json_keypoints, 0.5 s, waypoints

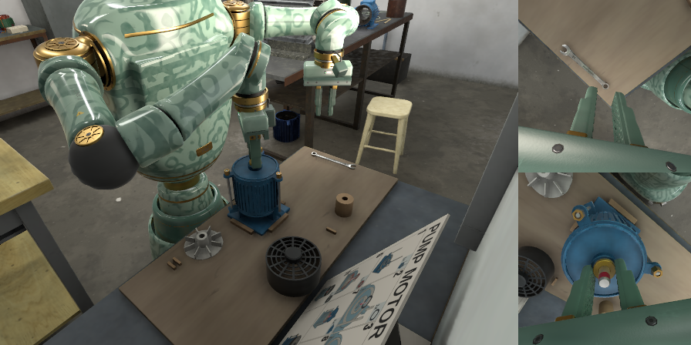R 405 -62 173, 1 0 -100, -76 64 0, 25. L 419 200 187, 0 -1 -100, -82 -57 1, 19. Base. Camera 802 -494 553, -54 60 -58, 77 64 -5
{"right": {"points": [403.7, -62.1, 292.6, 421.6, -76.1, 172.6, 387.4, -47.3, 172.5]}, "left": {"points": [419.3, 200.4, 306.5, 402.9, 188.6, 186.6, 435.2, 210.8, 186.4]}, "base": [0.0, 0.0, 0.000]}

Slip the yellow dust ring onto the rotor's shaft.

{"right": {"points": [404.3, -62.6, 292.2, 427.8, -81.0, 172.2, 382.2, -42.4, 172.2]}, "left": {"points": [419.2, 200.4, 306.6, 402.7, 188.6, 186.7, 435.1, 210.8, 186.5]}, "base": [0.1, -0.1, 0.000]}
